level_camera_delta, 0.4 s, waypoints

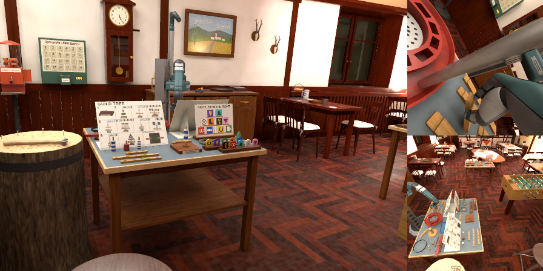R -183 468 2372, 31 94 17, -50 0 87, 12, tips 15 28 125, 15 65 126, 6 44 71. Base. Camera 1311, 1 25 97, 100 -5 0

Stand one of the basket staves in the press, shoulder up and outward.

R528472516497500506488t500506499i501495499m500500500
